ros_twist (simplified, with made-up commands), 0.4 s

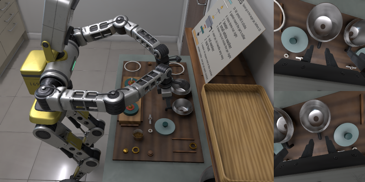R 594 -66 937, 20 0 -98, 0 -100 0, 38. L 586 72 950, 20 0 -98, 0 -100 0, 38. Base. Camera 453 -953 1880, -2 71 -70, 100 3 1

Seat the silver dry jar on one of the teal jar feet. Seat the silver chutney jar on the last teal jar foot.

right_twist: {linear: {x: 0.001, y: 0.001, z: -0.024}, angular: {x: 0.00, y: 0.00, z: 0.00}}
right_gripper: {position: 0.038}
left_twist: {linear: {x: 0.000, y: 0.000, z: -0.028}, angular: {x: 0.00, y: 0.00, z: 0.00}}
left_gripper: {position: 0.038}
cmd_vel: {linear: {x: 0.000, y: 0.000}, angular: {z: 0.000}}
